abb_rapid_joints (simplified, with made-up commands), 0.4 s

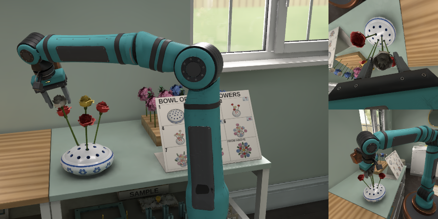R joints -70 -2 94 -24 91 62, 353 503 1058, 36 -18 -92, -11 97 -23, 56. Base. Camera -901 122 1423, 95 0 -30, 0 -100 -1
MoveAbsJ [-70.5,-2.0,93.5,-24.3,90.9,62.0], v10, fine, tool0;
g_MoveTo 55.5;
Set_base [0.0,0.0,0.0];

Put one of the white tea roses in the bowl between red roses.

MoveAbsJ [-70.0,-2.2,95.5,-24.3,89.1,62.2], v40, fine, tool0;
g_MoveTo 53.3;
Set_base [0.1,-0.2,0.0];
